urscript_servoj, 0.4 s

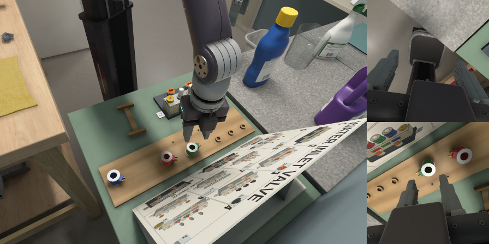R joints 27 56 19 64 1 41 20, 503 -412 96, 0 1 -100, -73 -68 0, 39. L joints -22 23 27 99 0 31 22, 411 48 186, 0 0 -100, 0 -100 0, 94. Torso joints 843. Base. Camera 580 -714 536, -22 57 -79, 87 49 11
servoj([0.4691, 0.9688, 0.3391, 1.1254, 0.0101, 0.7138, 0.3413]) # right
rq_move(150) # right
servoj([-0.3793, 0.4066, 0.4799, 1.7213, -0.0002, 0.5332, 0.3794]) # left
rq_move(0) # left
set_torso([0.843])
set_base([0.000, 0.000, 0.0000])

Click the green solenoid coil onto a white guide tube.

servoj([0.4714, 1.0023, 0.3340, 1.0980, -0.0057, 0.7081, 0.2910]) # right
servoj([-0.3795, 0.4066, 0.4798, 1.7212, -0.0009, 0.5342, 0.3802]) # left
set_base([0.000, 0.000, 0.0002])
